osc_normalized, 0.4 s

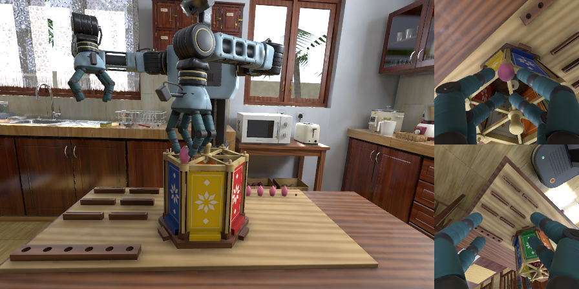R 446 -257 342, 9 14 -99, -82 57 0, 60, tips 19 -38 131, 19 38 131, -19 38 131, -19 -38 131. L 618 125 239, 5 -1 -100, -42 -91 -2, 26, tips 19 20 130, 19 -22 131, -19 -10 127, -19 11 128. Base. Camera 1070 273 347, -96 -18 -20, -20 98 4

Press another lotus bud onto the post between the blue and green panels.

[-0.005, -0.002, 0.002, 0.000, 0.000, 0.000, -0.09, 0.000, 0.000, 0.000, 0.000, 0.000, 0.000, 0.000, 0.000, 0.000, 0.000, 0.000, 0.000, -0.312, 0.244, 0.163, 0.000, 0.000, 0.000, 0.42, 0.000, -0.008, 0.001, 0.000, 0.012, 0.000, 0.000, -0.031, 0.009, 0.000, 0.020, 0.007, 0.000, 0.000, 0.000]
